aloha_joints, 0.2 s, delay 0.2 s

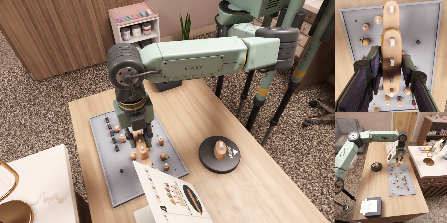R joints -70 112 88 82 69 94 84, 735 245 164, 2 1 -100, 99 -15 2, 29. Torso joints 610. Base. Camera 815 594 658, -30 -61 -74, -88 47 -3
[-1.213, 1.960, 1.534, 1.437, 1.199, 1.640, 1.475, 0.24, 0.610, 0.000, 0.000, 0.000]

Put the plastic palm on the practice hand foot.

[-1.533, 1.964, 1.412, 1.711, 1.157, 1.653, 1.645, 0.01, 0.610, 0.000, 0.000, 0.000]
